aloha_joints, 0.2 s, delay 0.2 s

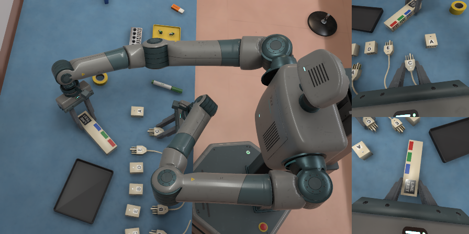R joints 70 17 -52 42 -103 102 -106, 743 -186 19, -24 33 -91, 81 59 0, 51. L joints 79 -5 -105 118 -135 102 121, 460 -126 19, 55 -3 -84, -6 -100 0, 34. Torso joints 661. Camera 669 511 1549, -16 -41 -90, -98 12 13
[1.376, -0.088, -1.833, 2.067, -2.351, 1.772, 2.119, 0.27, 1.217, 0.297, -0.909, 0.727, -1.805, 1.776, -1.853, 0.40, 0.661]

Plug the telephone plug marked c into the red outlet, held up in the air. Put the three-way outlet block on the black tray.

[1.409, -0.087, -1.812, 2.084, -2.313, 1.777, 2.124, 0.00, 1.230, 0.304, -0.904, 0.750, -1.796, 1.801, -1.831, 0.32, 0.662]
